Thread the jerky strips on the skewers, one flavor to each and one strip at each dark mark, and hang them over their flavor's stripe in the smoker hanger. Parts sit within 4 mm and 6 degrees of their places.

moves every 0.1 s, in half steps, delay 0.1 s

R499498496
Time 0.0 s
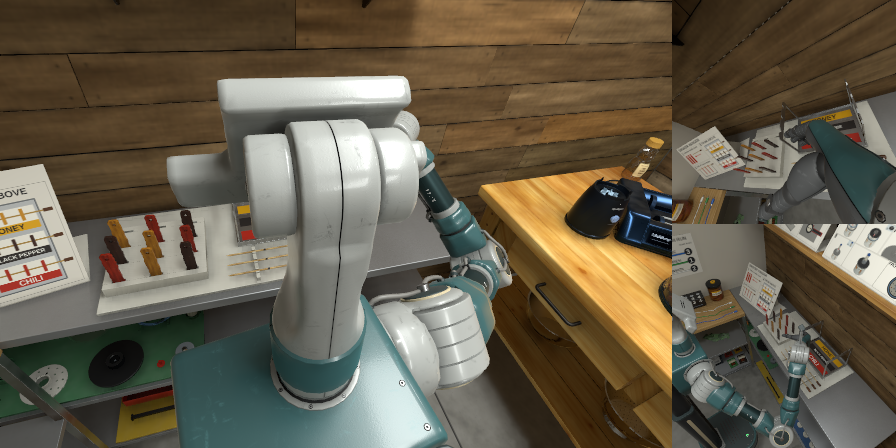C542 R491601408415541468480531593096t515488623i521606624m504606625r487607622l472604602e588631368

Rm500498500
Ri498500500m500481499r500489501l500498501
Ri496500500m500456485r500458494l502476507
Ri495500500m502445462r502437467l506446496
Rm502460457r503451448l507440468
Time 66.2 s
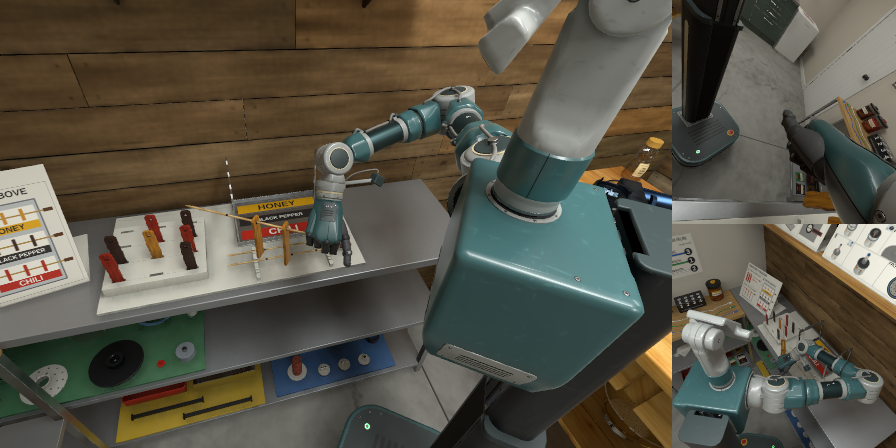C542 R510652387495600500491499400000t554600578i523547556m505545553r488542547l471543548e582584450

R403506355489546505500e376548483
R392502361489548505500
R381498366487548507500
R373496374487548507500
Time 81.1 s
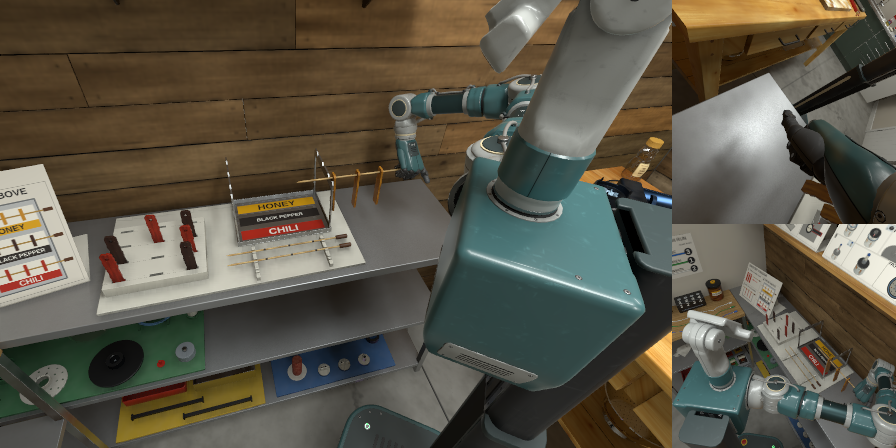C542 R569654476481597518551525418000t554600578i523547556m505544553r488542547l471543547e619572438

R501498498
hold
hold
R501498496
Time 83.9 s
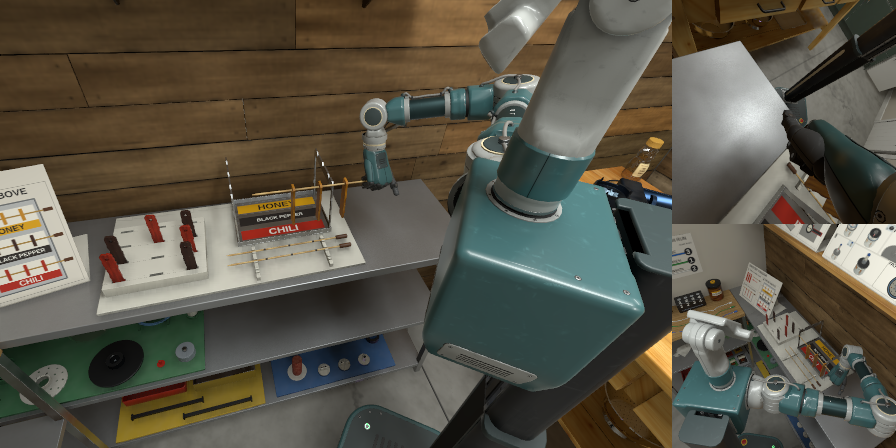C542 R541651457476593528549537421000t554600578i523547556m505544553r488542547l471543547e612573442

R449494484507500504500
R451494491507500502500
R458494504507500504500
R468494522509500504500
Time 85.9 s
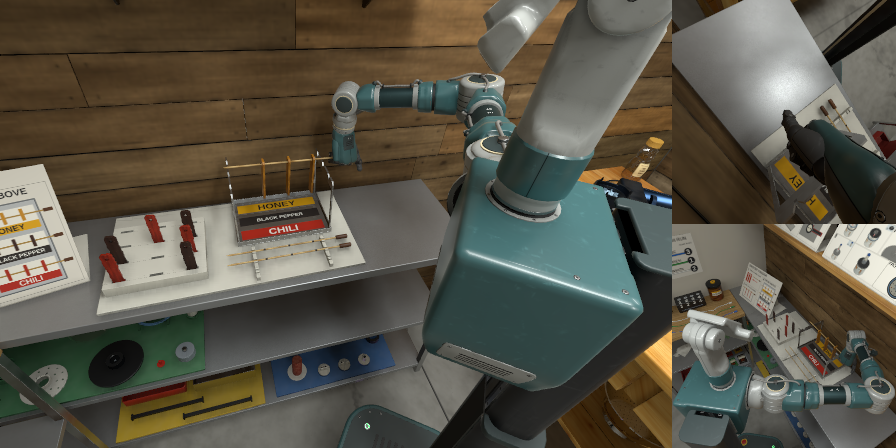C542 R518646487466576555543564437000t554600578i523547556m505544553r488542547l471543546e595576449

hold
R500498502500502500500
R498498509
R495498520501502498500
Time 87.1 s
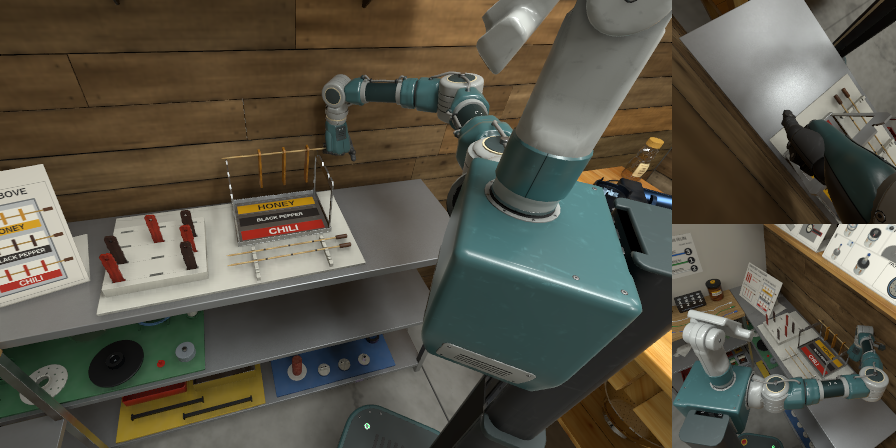C542 R514648502470577556543564436000t554600578i523547556m505544553r488542547l471543546e584577450

R500510502
R501510498
R503508497501500498500
R503506495
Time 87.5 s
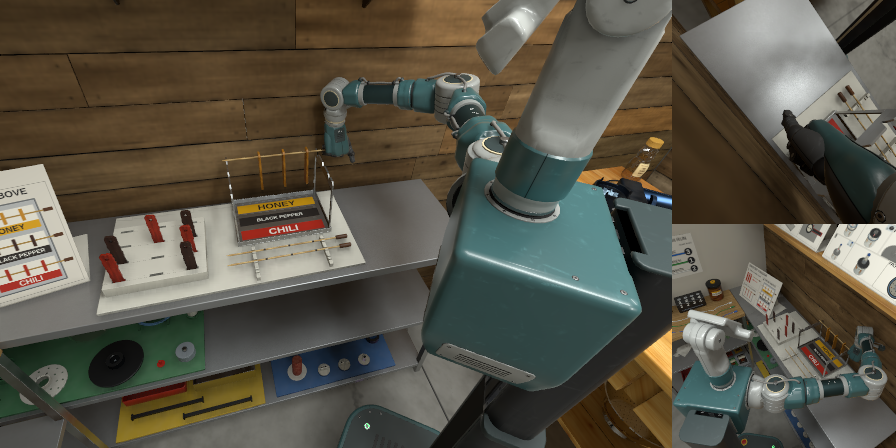C542 R514650503471577557543564436000t554600578i523547556m505544553r488542547l471543546e582578451

R503506495501500498500
R503504495500500498500
R501502496
hold
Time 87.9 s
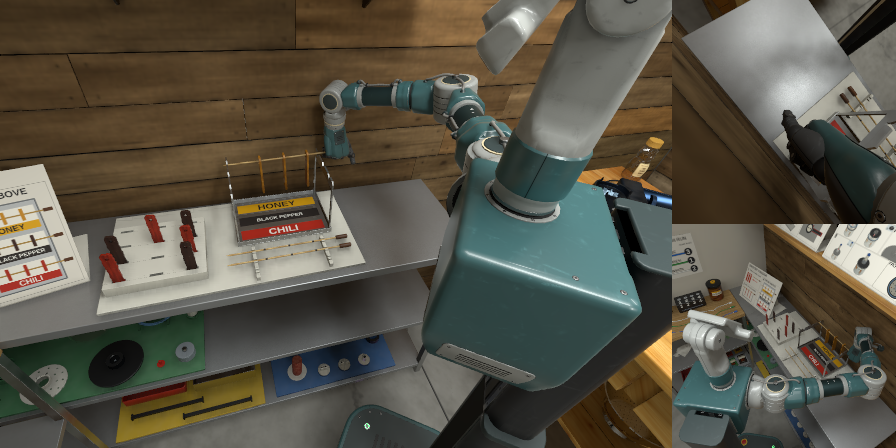C542 R514651503473577557544563436000t554600578i523547556m505544553r488542547l471543546e581578451

hold
hold
Rt501499500i500501499m500501500r500501500l500500501
Rt505498501i500501508m500501510r500501511l500501508
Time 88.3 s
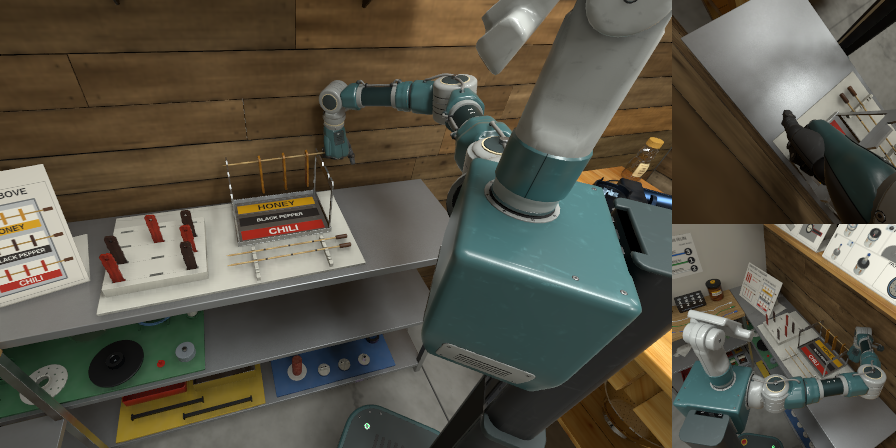C542 R514652503473577557544563436000t554600578i523547556m505544553r488542547l471543546e581578451

R501498498t508497502i500506516m500507521r500504523l500504515
Rt508497502i500506520m500509525r500507525l500505518
Rt506497501i500504512m500507517r500510519l500504511
Ri500503507m500503509r500505510l499502507
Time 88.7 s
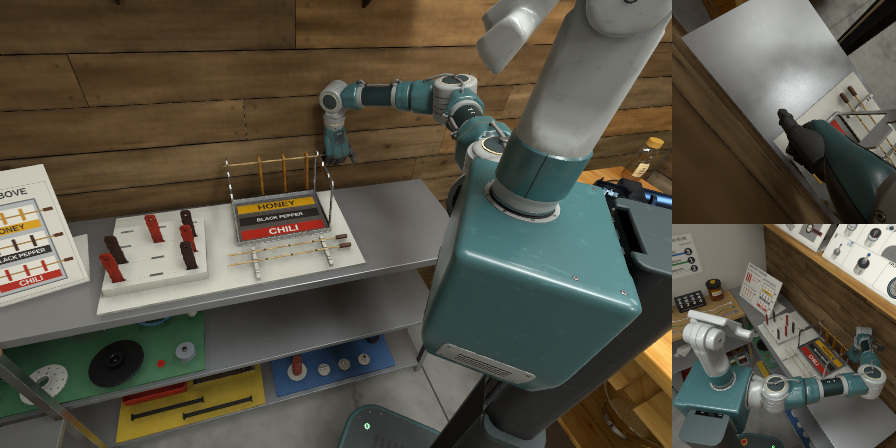C542 R514651503472577557544563436000t562597579i522551575m505551576r488547571l471546564e581578451

R503498495502500500500m500503504r500502504l499502504
Rl500502503
R501500496l500502502
R501502496500500500500
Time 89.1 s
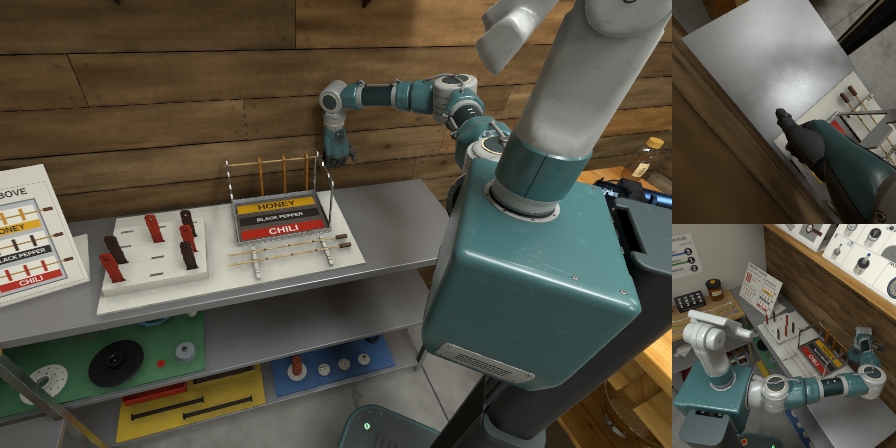C542 R514651503473577558544563436000t564596580i522553579m505554583r488550578l471548569e581578451

R500508498499500502500
R500514500499498504500l500500499
R501520498
R504522493l500499498
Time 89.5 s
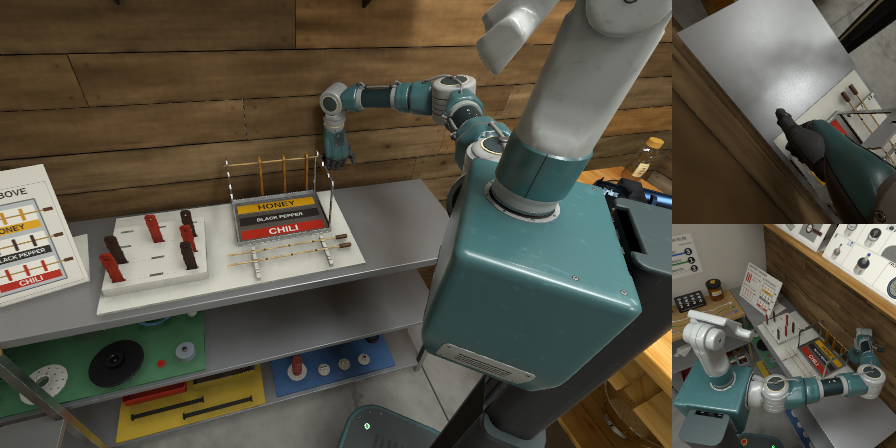C542 R514654503471577557543563436000t564596580i522553579m505555583r488550578l471549569e581579451

R506522484500500502500
R509520479
R515516478500502502500
R522510482500506502500
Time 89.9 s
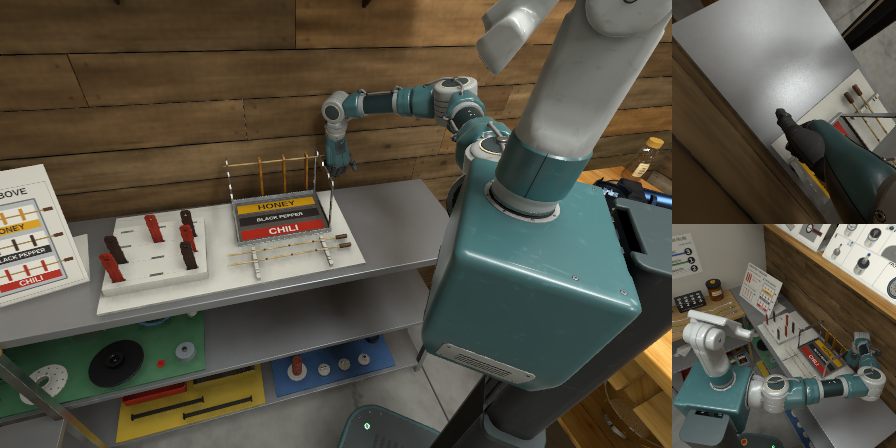C542 R515659500470577557543564436000t564596580i522553579m505555583r488550578l471548568e582580450

R533502490499512502500
R543492500499516502500
R551484506499520504500
R553482506501522504500
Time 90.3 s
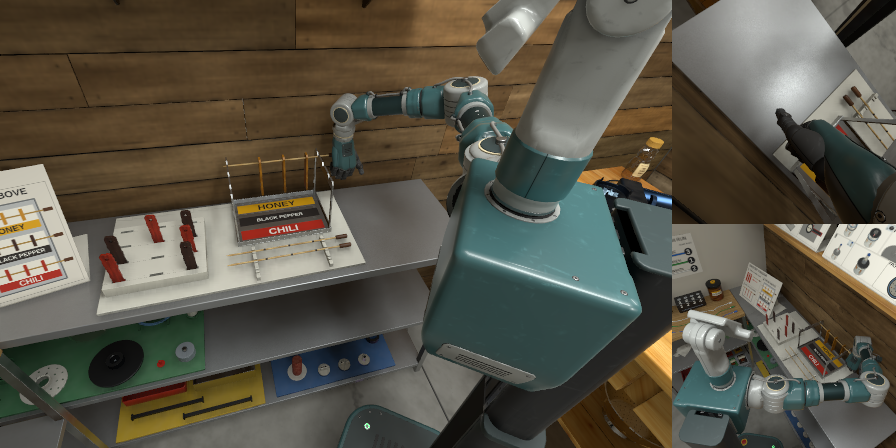C542 R522659500474576559536564432000t564596580i522553579m505555583r488550578l471548568e588579450

R551482506501520504500
R543482506501518504500
R529480507499514504500
R510480508
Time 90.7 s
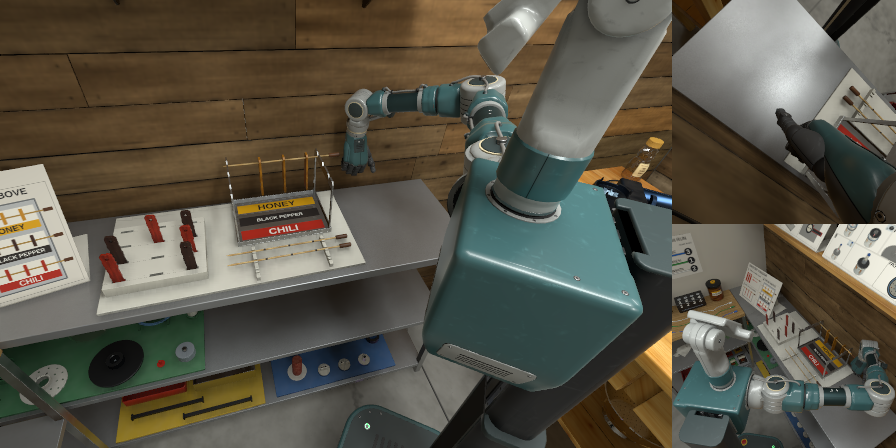C542 R532655502481575563524566428000t564596580i522553579m505555583r488550578l471548568e596577448

R500480508500502500500
R495486505
R498490500
hold
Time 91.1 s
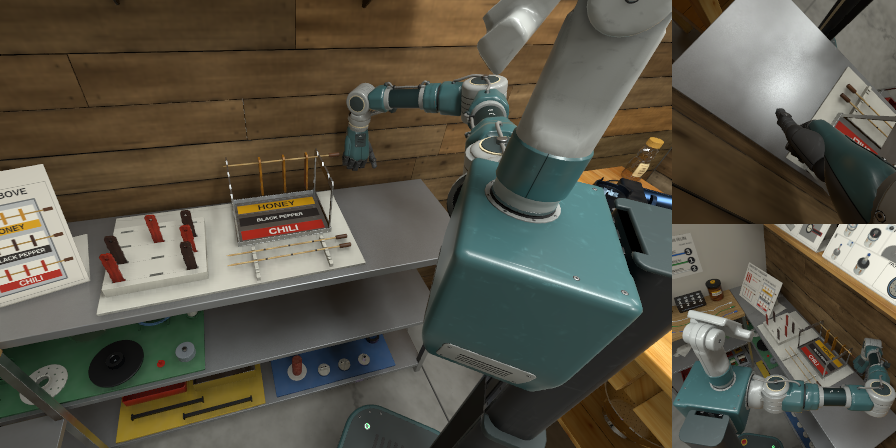C542 R532652503481576563522565428000t564596580i522553579m505555583r488550578l471548568e597577448

R501496498
hold
hold
R499498496
R497498497
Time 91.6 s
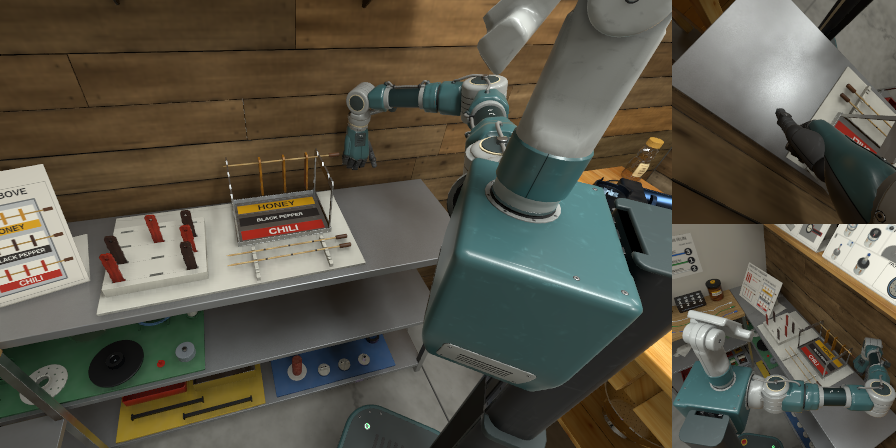C542 R532652504481576563522565428000t564596580i522553579m505555583r488550578l471548568e597577448

R495496495
R491496496
R488496495
R488496495
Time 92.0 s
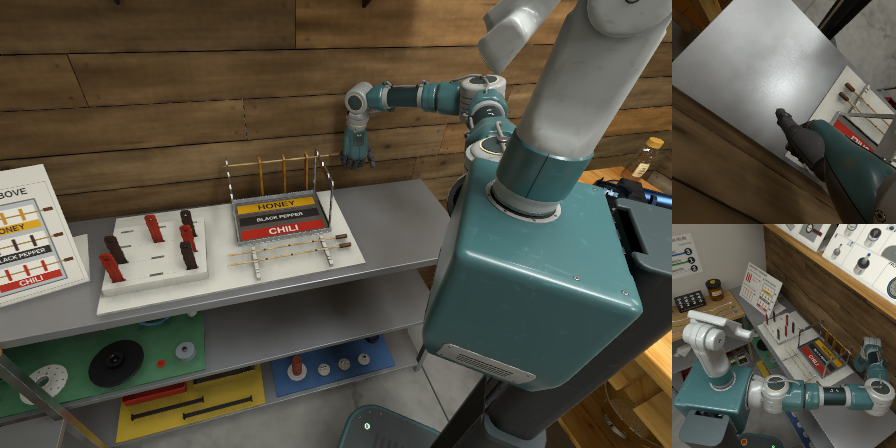C542 R530652503481576563522565428000t564596580i522553579m505555583r488550578l471548568e596577448

R486496493
R484496492
R483498490
R484498492
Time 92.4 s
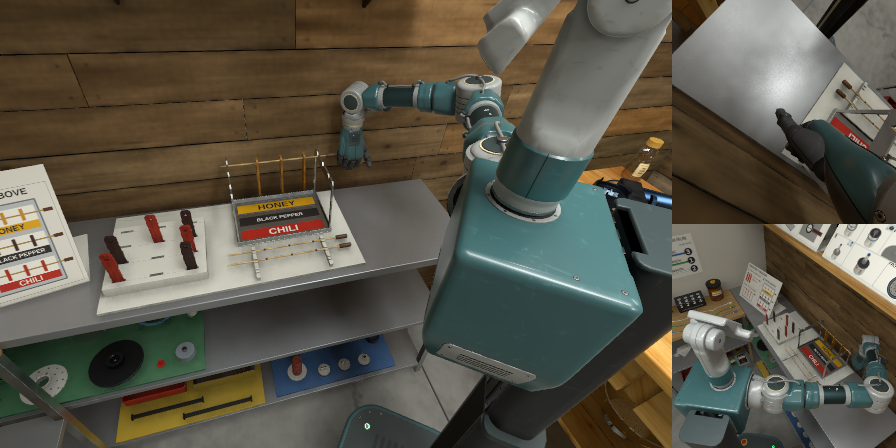C542 R527651502481576563522565428000t564596580i522553579m505555583r488550578l471548568e594577449

R486498491
R488498493
R490498494
R495498495
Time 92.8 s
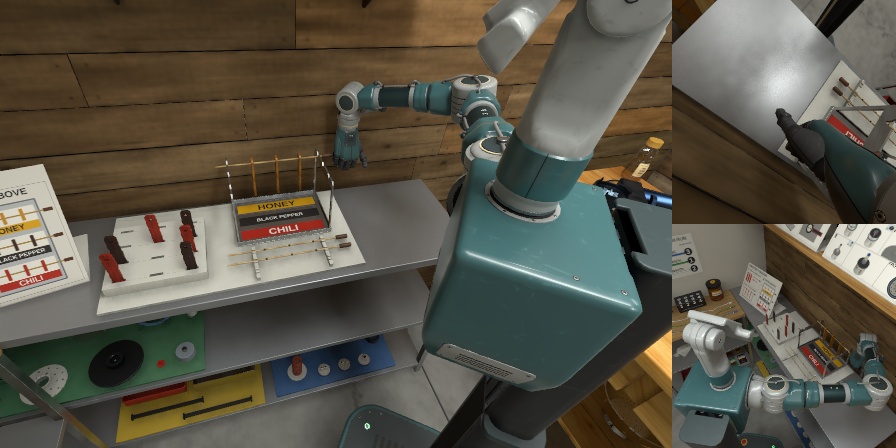C542 R524651501481576563522565428000t564596580i522553579m505555583r488550578l471548568e592577449

R497498495
hold
hold
hold
R500498498
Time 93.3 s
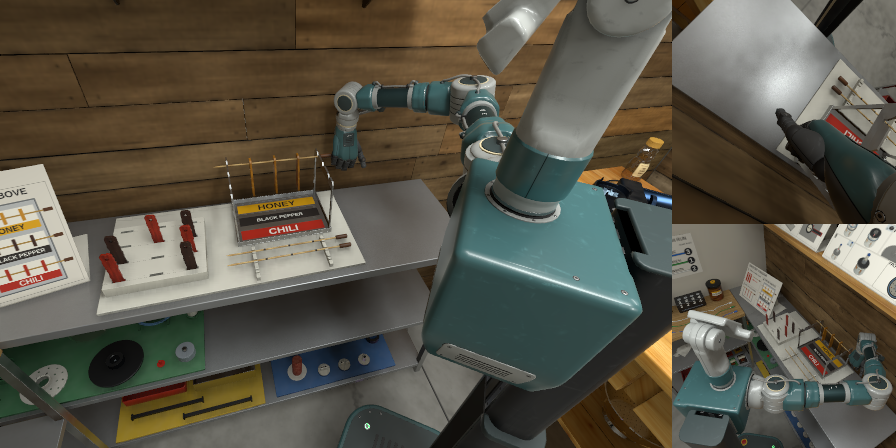C542 R523651501481576563522565428000t564596580i522553579m505555583r488550578l471548568e591578449

hold
R499498496
R499498496
R499498496
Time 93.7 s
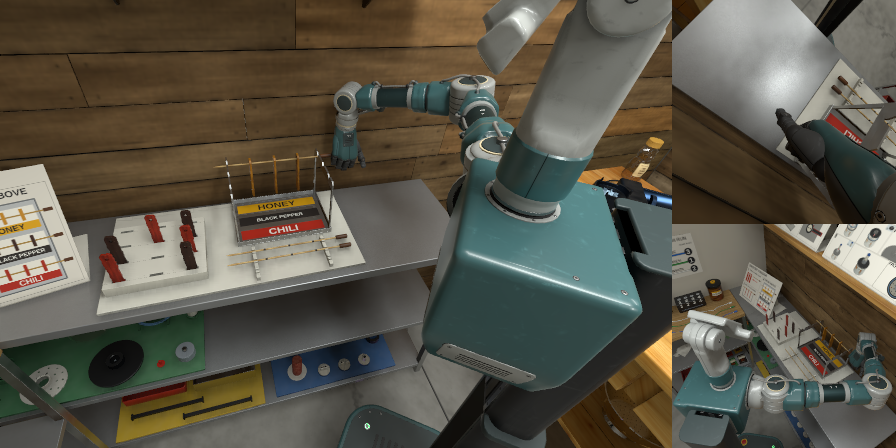C542 R523651501481576563522565428000t564596580i522553579m505555583r488550578l471548568e591578449

R499498496
hold
hold
hold
hold
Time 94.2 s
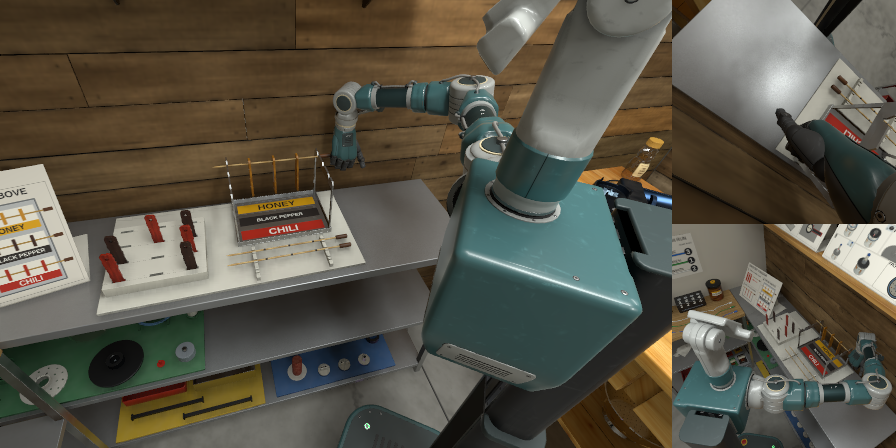C542 R522651501481576563522565428000t564596580i522553579m505555583r488550578l471548568e590578449

R506498499
R510498500
R516498500
R524496496
R526488479498498499500
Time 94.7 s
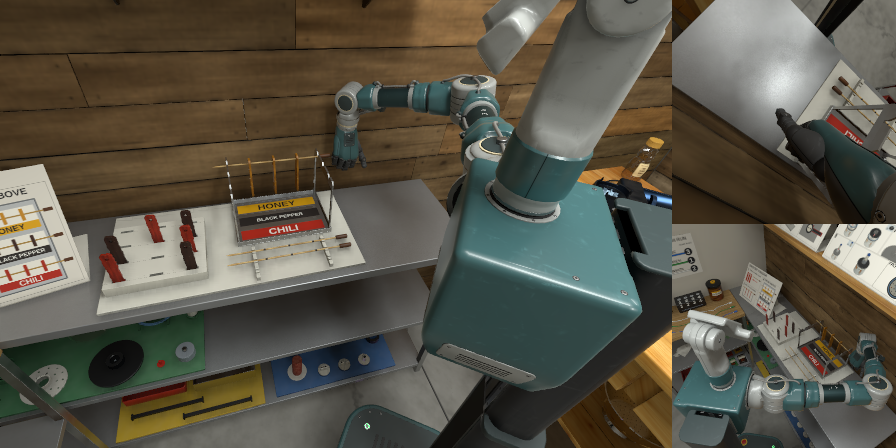C542 R524651501481576563522565428000t564596580i522553579m505555583r488550578l471548568e592577449

R527478460496496499500
R525470442493494498500
R527468432491492496500
R524468428491492496500
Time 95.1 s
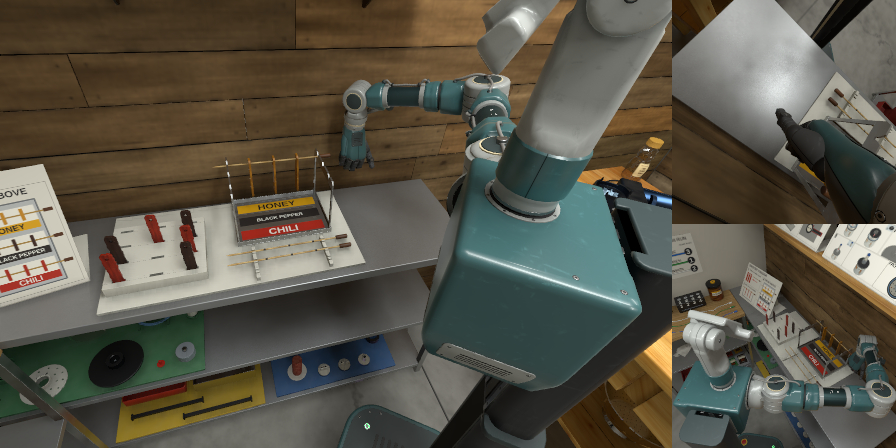C542 R529648495481577560525563427000t564596580i522553579m505555583r488550578l471548568e599576447

R524468430491492496500
R524468430491492496500
R524468428491492496500
R524468428491492496500
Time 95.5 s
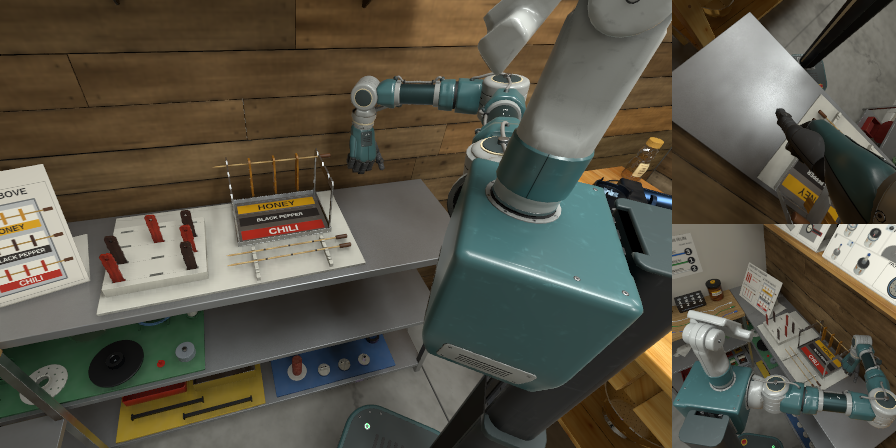C542 R534642481479582554531558424000t564596580i522553579m505555583r488550578l471548568e607574445

R524466430493492496500
R523468433493492498500e532500486
R522472437493492498500e528502487
R517480451493494498500e520504491
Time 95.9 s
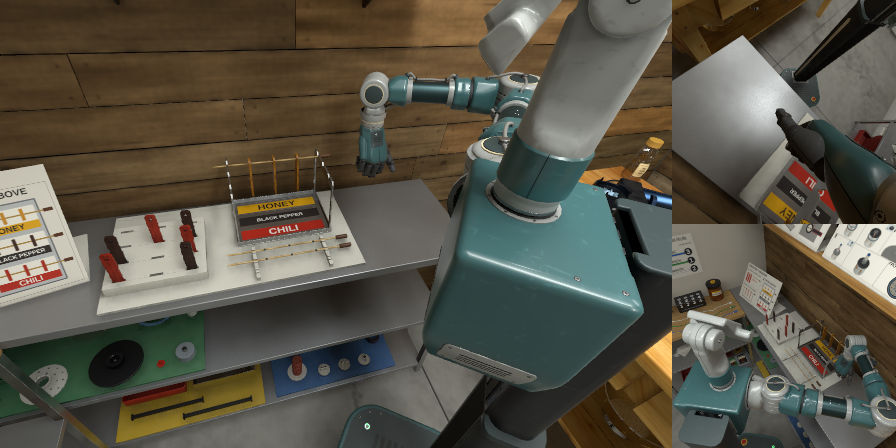C542 R538635466478585549536553424000t564596580i522553579m505555583r488550578l471548568e614573442

R511486469
R504494485498500499500
hold
hold
